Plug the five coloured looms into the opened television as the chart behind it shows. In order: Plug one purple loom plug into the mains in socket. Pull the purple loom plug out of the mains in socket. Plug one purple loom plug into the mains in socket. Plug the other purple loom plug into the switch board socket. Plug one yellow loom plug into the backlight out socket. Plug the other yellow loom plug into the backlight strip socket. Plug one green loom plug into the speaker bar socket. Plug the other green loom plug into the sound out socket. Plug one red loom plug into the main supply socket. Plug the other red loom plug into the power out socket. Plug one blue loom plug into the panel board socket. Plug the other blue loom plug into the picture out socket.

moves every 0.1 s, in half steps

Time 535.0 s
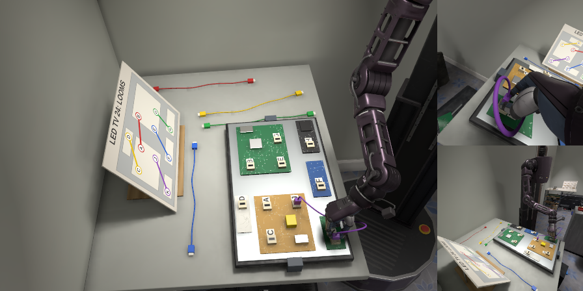C551 R562740365499595468400498498003t517529603i513552606m506538553r491536547l481535543e589679444

hold
hold
hold
hold
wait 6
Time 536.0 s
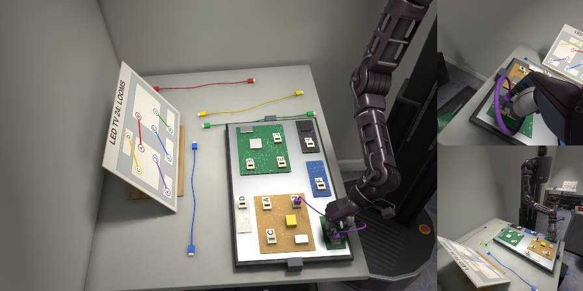C551 R562741365499595468400498498003t517529603i513552606m506538553r491536547l481535543e589679444

hold
hold
hold
hold
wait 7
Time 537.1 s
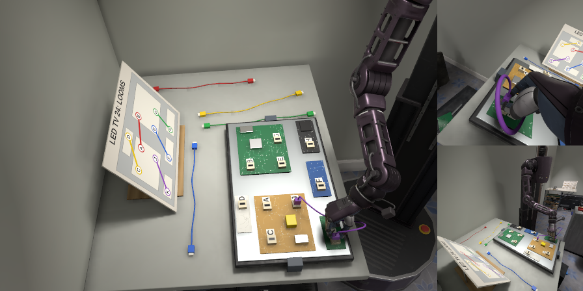C551 R562741365499595468400498498003t517529603i513553606m506538553r491536547l481535543e589679444

hold
hold
hold
hold
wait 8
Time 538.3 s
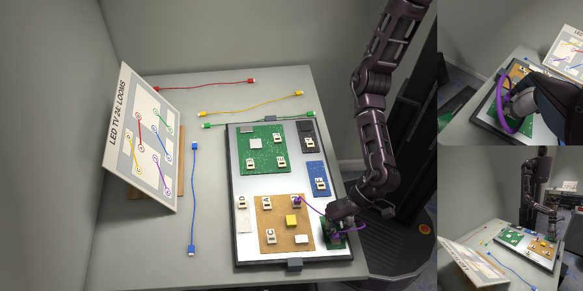C551 R562741365499595468400498498003t517530603i513553606m506538553r491536547l481535543e589679444

hold
hold
hold
hold
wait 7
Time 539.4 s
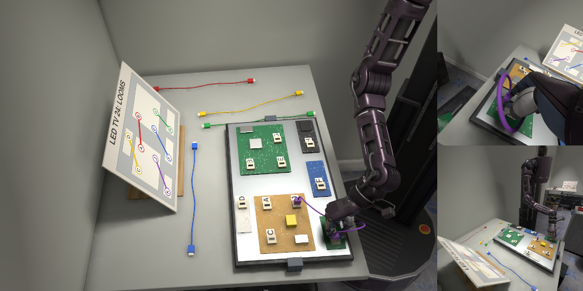C551 R562741365499595468400498498003t517530603i513553606m506538553r491536547l481535543e589679444

hold
hold
hold
hold
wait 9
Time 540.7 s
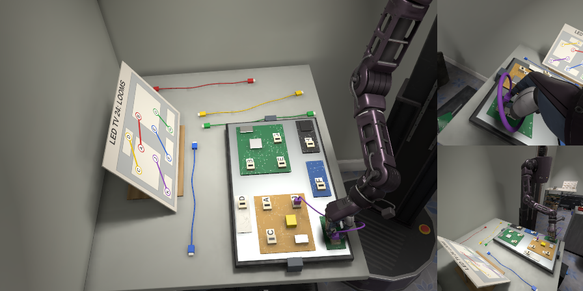C551 R562741365499595468400498498003t517530603i513553606m506538553r491536547l481535543e589679444

hold
hold
R503508503493494508500
R505508506487488515500
R505508506490488514500
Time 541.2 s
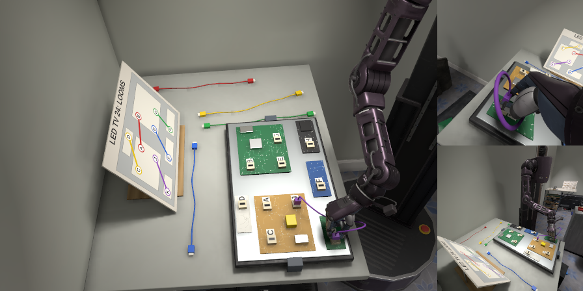C551 R562741365495593463401492493003t518530603i513553606m506538553r491536547l481535543e589680446

R503510503493492508500
hold
R502508501
hold
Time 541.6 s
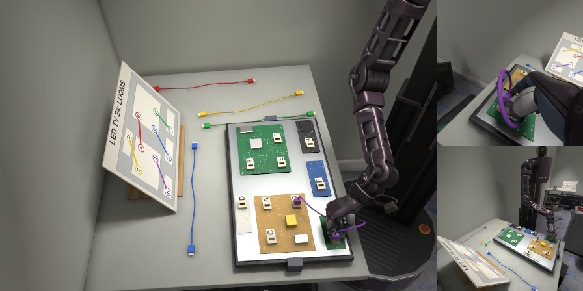C551 R562741365494592460401489491002t518531603i513554606m506538553r491536547l481535543e589680448

hold
hold
hold
hold
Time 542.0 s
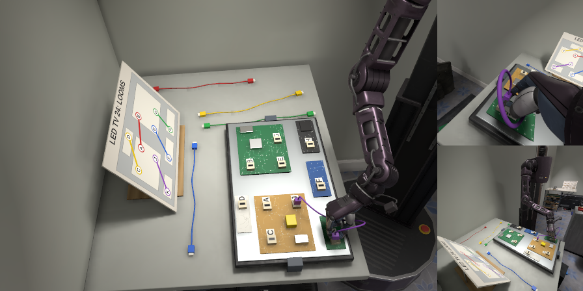C551 R562741365494592460401489491002t519532603i513554606m506538553r491536547l481535543e589680448

hold
hold
hold
hold
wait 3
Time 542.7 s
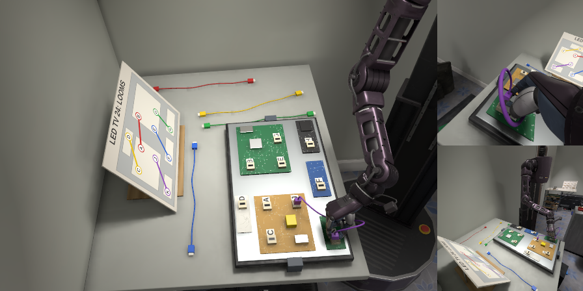C551 R562741365494592460401489491002t519532603i512555606m506538553r491536547l481535543e589680448

hold
hold
hold
hold
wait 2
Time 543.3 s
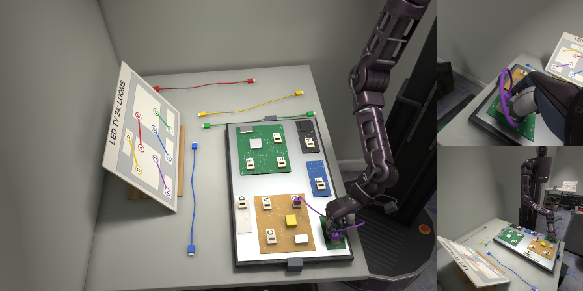C551 R562741365494592460401489491002t519532603i512555606m506538553r491536547l481535543e589680448

hold
hold
hold
hold
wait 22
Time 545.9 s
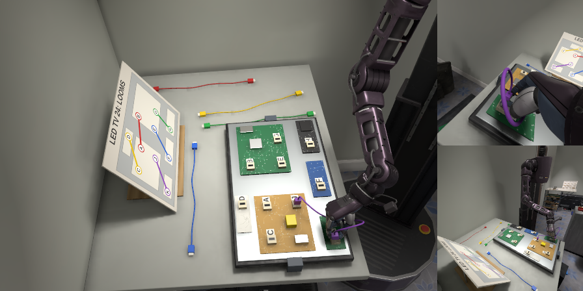C551 R562741365494592460401489491002t519532603i512555606m506538553r491536547l481535543e589680448

hold
hold
hold
hold
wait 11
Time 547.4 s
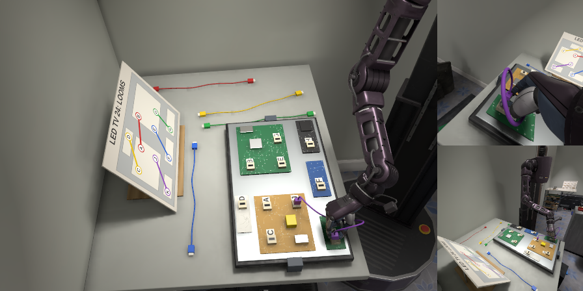C551 R562741365494592460401489491002t519532603i512555606m506538553r491536547l481535543e589680448

hold
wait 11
R502504501t499530483i509460477m500500499
R502502501t499527486i508463481
Rt498525488i507465483
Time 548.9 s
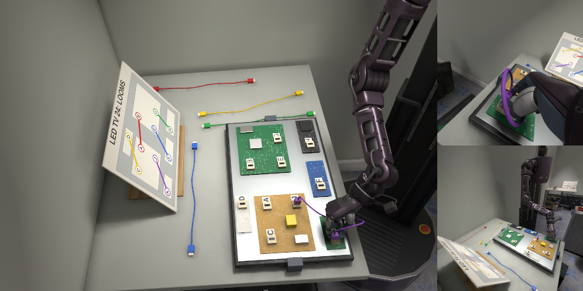C551 R562741365494592461401489491002t519531603i512554606m506538553r491536547l481535543e589680448

Rt498523489i507466484
Ri506468485
Rt498523490i506469486
Ri506470486
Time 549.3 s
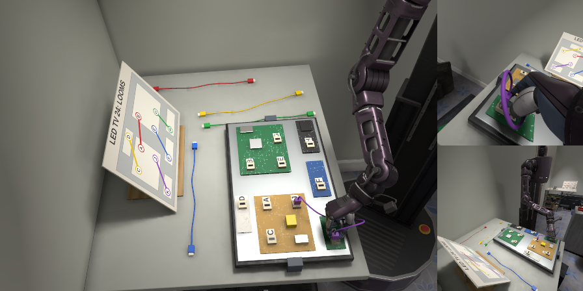C551 R562741365494592460401489491003t519530604i513553606m506538552r491536547l481535542e589680448

Rt498522490i506471487
Rt497523490
R504504499t497522490
hold
R504502499t497520492i505473489
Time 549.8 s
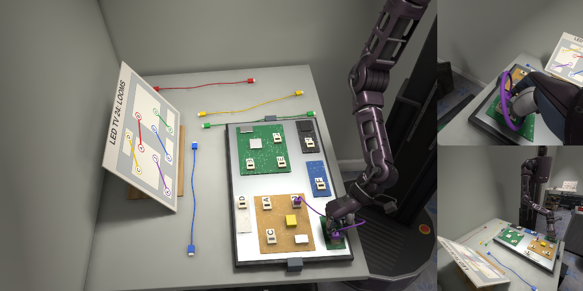C551 R562741365494592461401489491003t518530604i513553606m506538552r491536547l481535542e589680448

R504496499t497519492i505474489
R504484499t497518493i505475490
R504468501
R502446501i504477491e485496516
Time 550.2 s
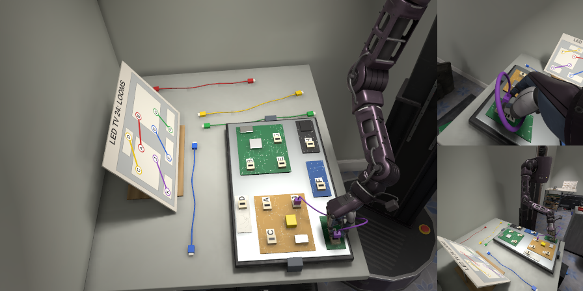C551 R562738365494592461401489491005t517528604i513552606m506538552r491536547l481535542e589680450

R502426501t498519493e478496516
R502410499e483496516
R501402502e504504514
R496406513502502501500e527510514
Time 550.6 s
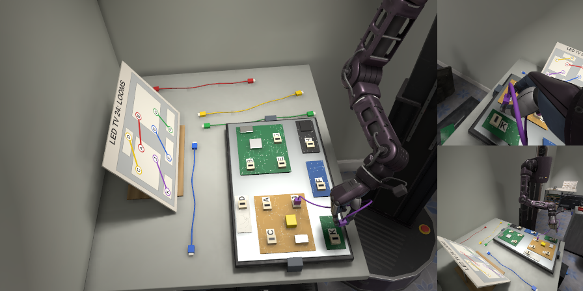C551 R562720366494592461401490491005t513527605i515552606m506538552r491536547l481535542e586680453

R488418532504506501500e532512520
R479436554508508502500e537512528
R467454576511508503500e559514534
R458472590516508503500e574514531
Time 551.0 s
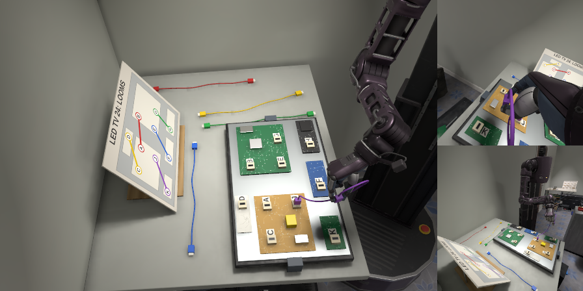C551 R558706376492594466401489494005t512527605i515551606m506538552r491536547l481535542e595683459

R450482598522506503500e573510522
R445492598527504500500e561506506
R442502595532502499500e553504489
R441516591537502496500e542502471
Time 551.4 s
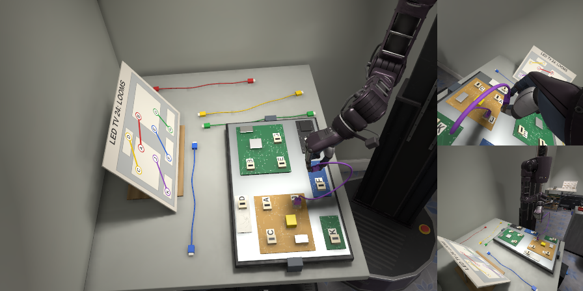C551 R546704397491598483401490495005t512527605i515551606m506538552r491536547l481535542e608684461

R442528587540502493500e529500461
R445542584539504489500e506498466
R451554579538504491500e485498487
R454564576538504493500t504520493i501479491
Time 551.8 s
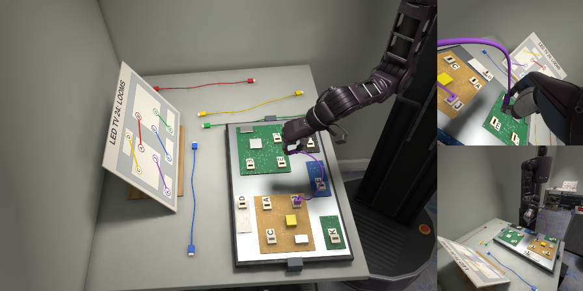C551 R534714418498599513400499496005t512527605i515551606m506538552r491536547l481535542e608684457

R459574573537504495500
R465580569534502498500
R469584562529500500500
R476580551524500503500t506520493i496479491
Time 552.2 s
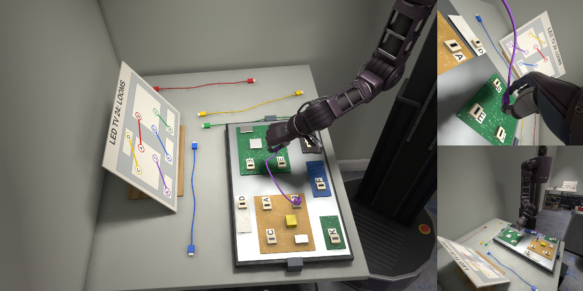C551 R527728431500594533400501497004t511527605i521550606m506538552r491536547l481535542e603684460

R482572538518500503500
R489558524511498503500t508520493
R495544511506498502500
R499528504
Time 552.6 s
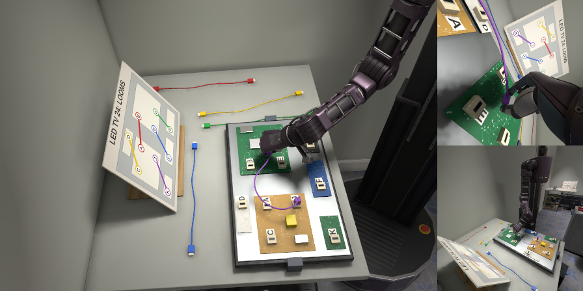C551 R524741437499591542400500496005t514526605i517551606m506538552r491536547l481535542e600683460

R502514501
R502506499
hold
hold
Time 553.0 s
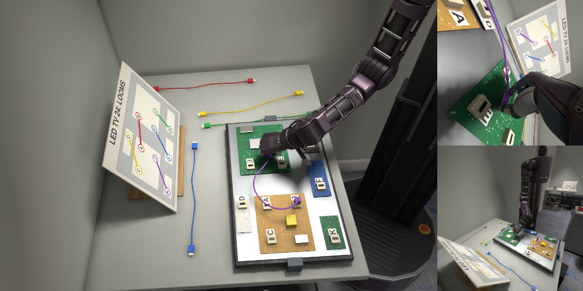C551 R524743437498591542400500496006t516526605i517551606m506538552r491536547l481535542e599683460

hold
Rt501511497i499489496
Rt499500500i500499500
Rt500498500i500502500
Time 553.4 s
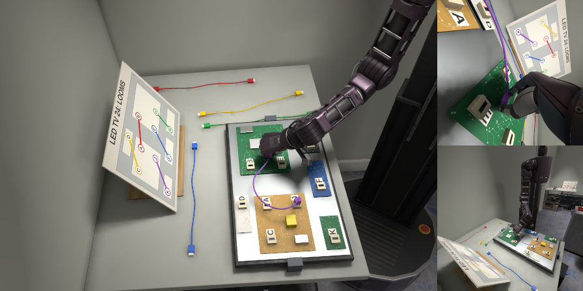C551 R524743437498591542400500496008t516525605i516552607m506538552r491536547l481535542e599683460

Rt500496500i501504500
Rt499491499i500510499m500499502r500500501l500500501
Rt498491499i498511499m500499505r500498505l501498504
Rt497495499i497507499m500500506r500499504l501499503
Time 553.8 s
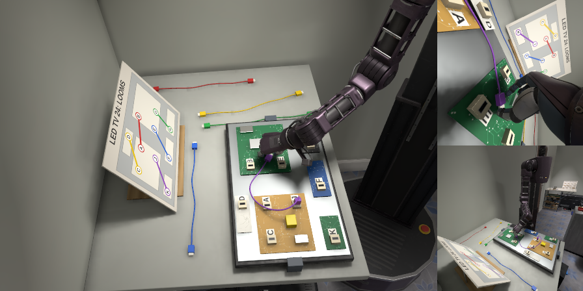C551 R524743437498591542400500496020t515516605i516562606m506537555r492534549l482534545e599683460

Rt498499500i497502500m499500506l501499505
Rt498502500m499500505r500500502
Ri499498500l500499503
R500498500m500500502r500500502l500499502
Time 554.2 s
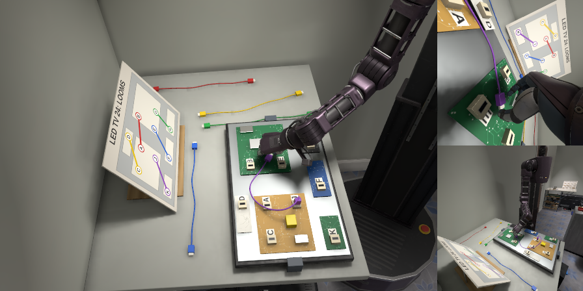C551 R524743437498591542400500496019t513517605i514562606m505537561r492534552l482533549e599683460

R500492500r500500502l500500501
R502482499i499500500m500500501l501500501
R502470499r500500502
R502462499
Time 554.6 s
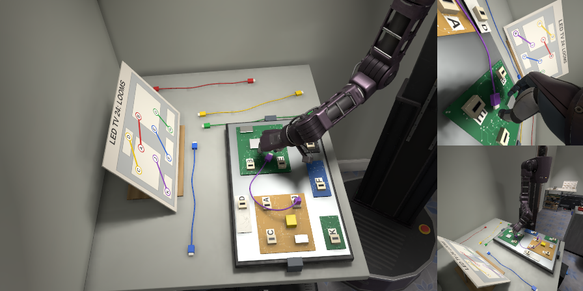C551 R524739437498591542400500496019t513518605i513562606m505537562r492534554l482533550e600683461

R502460501
R502464501
R502474499
R501486498
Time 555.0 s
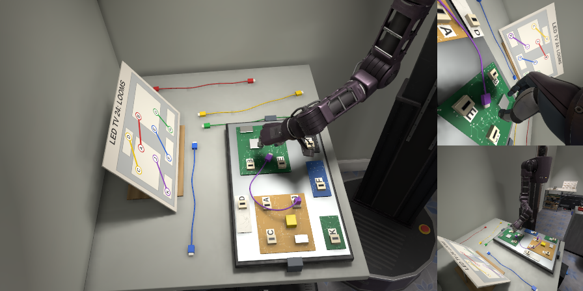C551 R524732437498591542400500496019t513518605i513562606m505537562r492534555l482533550e601684461

R501494498
hold
hold
R501496498498496499500
R499494498497490497500
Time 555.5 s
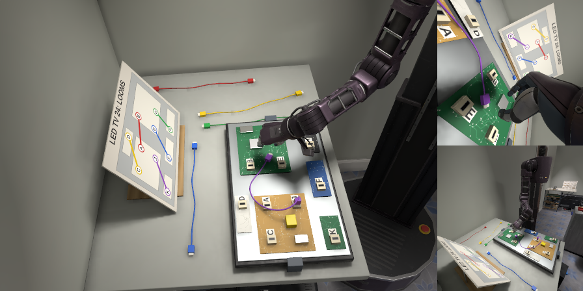C551 R524732437498591541400500495019t513518605i513562606m505537562r492534555l482533550e601684462

R494492498492480493500
R492488500486472490500
R490482499484466485500e471492556
R488478498485464481500e458486563
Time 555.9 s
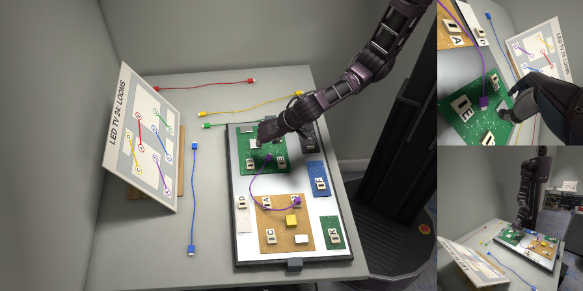C551 R522730437498594534403506477019t513518605i513562606m505537562r492534555l482533550e598683469

R489476497484464476500e446480561
R492472498485468473500e444476554
R499468502489476467500
R505466504492486464500e435468535
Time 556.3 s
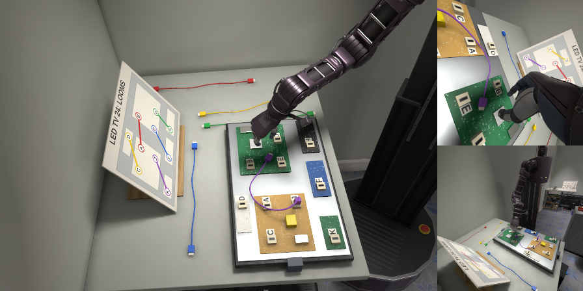C551 R520724437510596525413521455019t513518605i513562606m505537562r492534555l482533550e587678480

R508472500498500464500e398436561
R511484505508512465500e371406568
R508502509519522470500e376402536
R503512505525528478500e392412497
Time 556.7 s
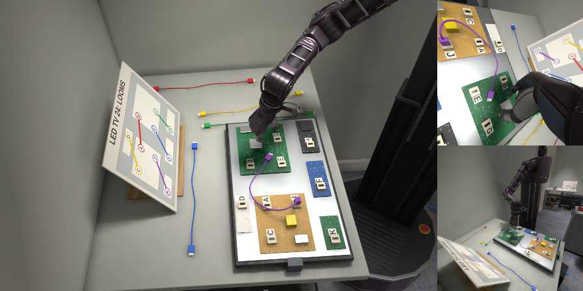C551 R523721437533590528418542461019t513518605i513562606m505537562r492534555l482533550e565663490

R499516498530532492500e409426470
R498516493532532504500e423436452
R496516493529532513500e434442440
R498514493528532519500e444446435
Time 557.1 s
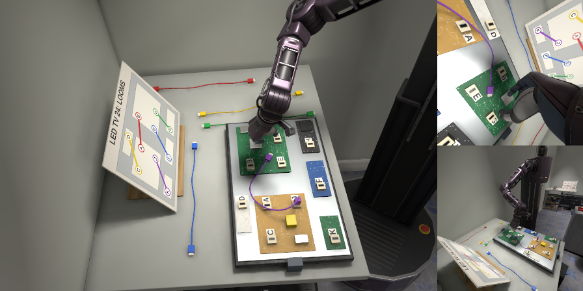C551 R522724437541583538413548490019t513518605i513562606m505537562r492534555l482533550e549649481

R500512494525532522500e453450427
R502508492524532524500e461456421
R503506490522532525500e471460416
R505506491521532527500e481468411
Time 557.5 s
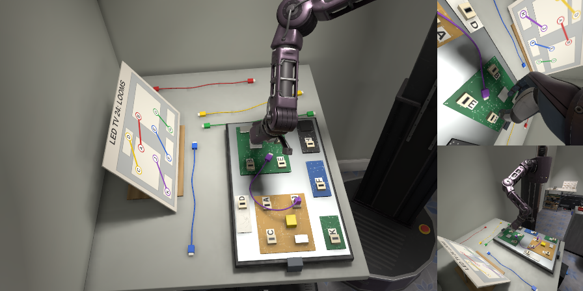C551 R522726435537582543407532518019t513518605i513562606m505537562r492534555l482533550e541640465

R504502493519534527500e491474414
R504502493517534528500e500482416
R504504493517532528500e508490417
R504508493517530528500e517500422
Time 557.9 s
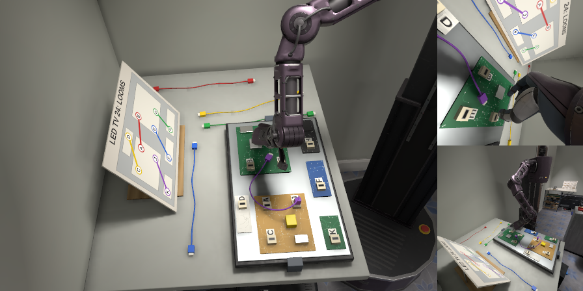C551 R522727434531584545410510543019t513518605i513562606m505537562r492534555l482533550e540636447

R504516495512524522500e522514434
R504524495509518517500
R504528499506510508500
R504524501503504503500
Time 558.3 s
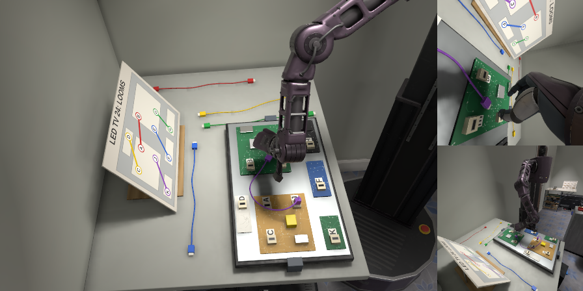C551 R522732433527584547417496555019t513518605i513562606m505537562r492534555l482533550e545640437

R504512501
R504504501
hold
hold
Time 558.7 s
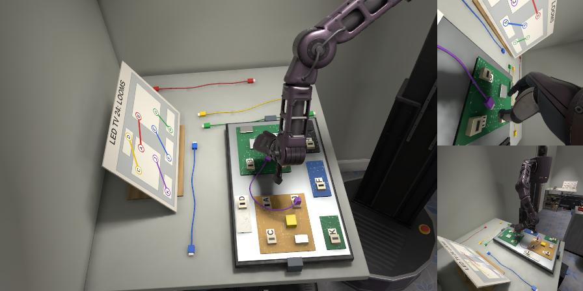C551 R523734433527584547417495555019t513518605i513562606m505537562r492534555l482533550e547642436

hold
hold
R502506501
R502514501498498501500
R502528501498496501500
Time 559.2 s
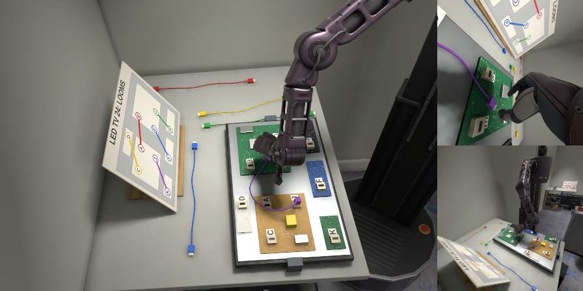C551 R522736433526585547416496555019t513518605i513562606m505537562r492534555l482533550e547644436

R501538502498496501500
R501542502
R501536502498498501500
R502524501
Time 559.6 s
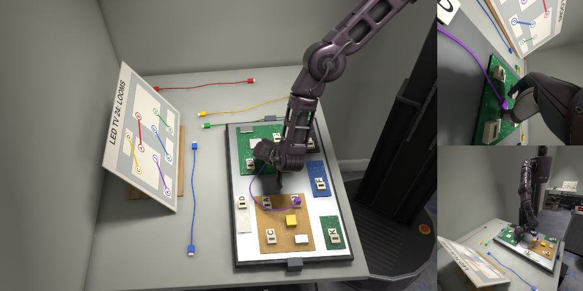C551 R522744433525585546416496553019t513518605i513562606m505537562r492534555l482533550e553651434

R504514501
hold
R502500501
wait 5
R504500501t501499500
hold
hold
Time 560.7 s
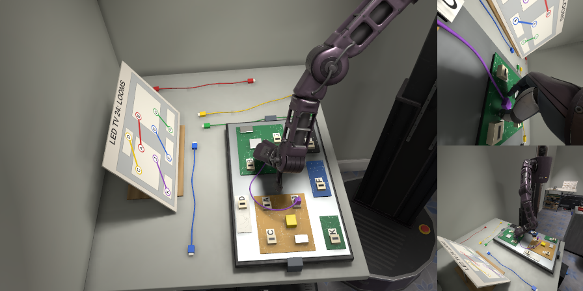C551 R522745433525585546416496553019t512518604i513562606m505537562r492534555l482533550e555653434

R504498501
R504496501
R502496501
hold
hold
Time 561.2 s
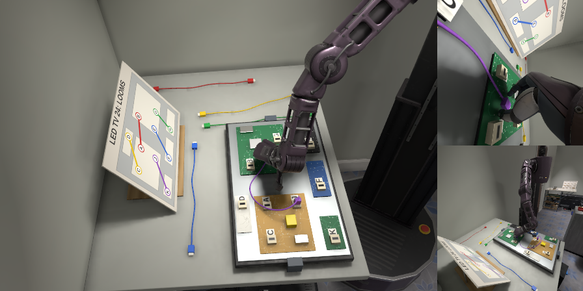C551 R522745433525585546416496553019t513517604i513562606m505537562r492534555l482533550e554653434

Rt499500500
hold
Rt500505500i500494500
Rt500505500
Ri500493500
Rt500504500i500493500
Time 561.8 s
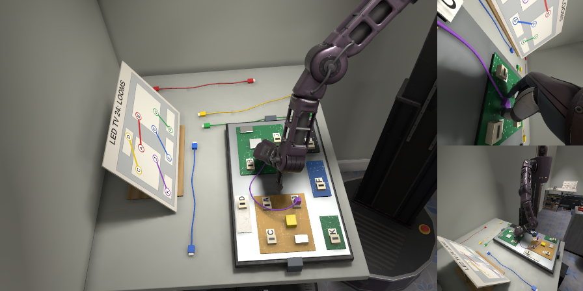C551 R522745433525585546416496553012t513522604i513556606m505537562r492534555l482533550e554653434

Rt500504500i501493500
Rt500504500i501493499
Rt500502500
Rt500506498i501492497
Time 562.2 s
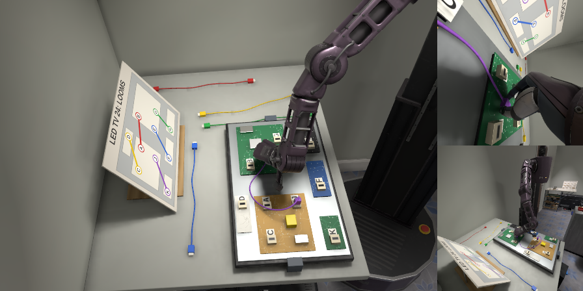C551 R522745433525585546416496553008t513523605i513551606m505537562r492534555l482533550e554653434

Rt501513496i502486495m500500497r500500498l500500498
Rt502519494i503482493
Rr500500498
Rm500500497r500500498l501500498
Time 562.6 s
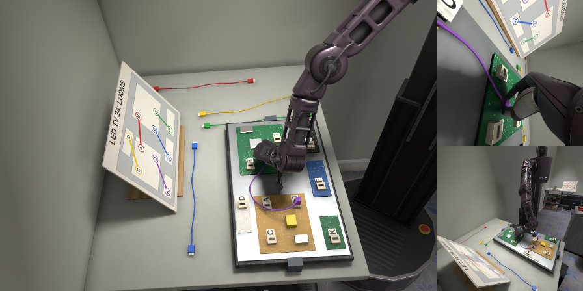C551 R522745433525585546416496553006t513524604i515549606m505537559r492534553l482533548e554653434

Rt502518494r500500498
Ri501482493m500500497r500500498l501500498
hold
R502498501t503517494m500500498r500500498l500500498
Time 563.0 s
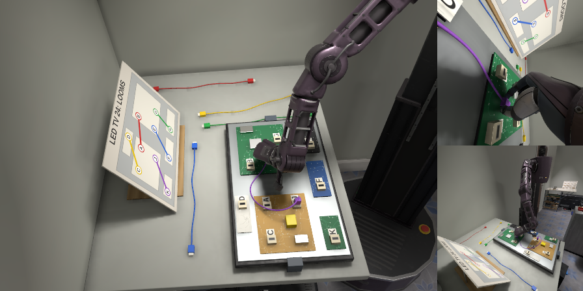C551 R522745433525585546416496553006t512525604i517550606m505537556r492534551l483533546e554653434

R502492501t504517494i499482492m500500498r500500498
R502482499
R501464498t505517494m500500498r500501498l500501499
R502448499
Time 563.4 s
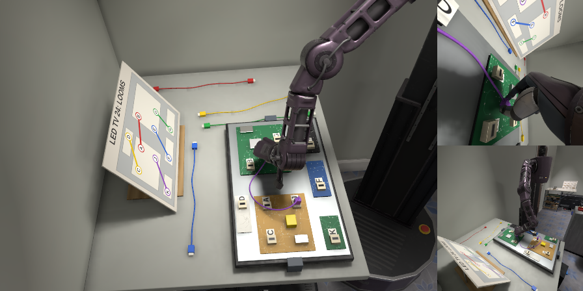C551 R522741433525585546415496553006t514525604i513549606m505537554r492534549l482533545e551648436

R509436490494498500500e450432520
R515432479487496502500t500517494i503483493m500501499l500501499e453426525
R521434465478496504500e460428523
R525442451469494505500r499501499e469440526
